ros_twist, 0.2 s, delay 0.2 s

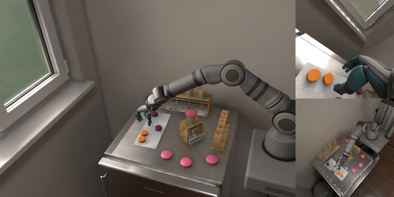R 667 1 79, -1 -1 -100, 95 -32 -1, 46, tips 12 10 104, 18 69 105, 3 69 105. Base. Camera 177 933 906, 37 -75 -55, -92 -39 -8

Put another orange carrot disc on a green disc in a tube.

twist: {linear: {x: -0.002, y: 0.001, z: -0.003}, angular: {x: 0.00, y: 0.00, z: 0.00}}
gripper: {position: 0.046}
thumb: {thumb_x: 0.000, thumb_y: 0.000, thumb_z: 0.000}
index: {index_x: 0.000, index_y: 0.000, index_z: 0.000}
middle: {middle_x: 0.000, middle_y: 0.000, middle_z: 0.000}
cmd_vel: {linear: {x: 0.000, y: 0.000}, angular: {z: 0.00}}
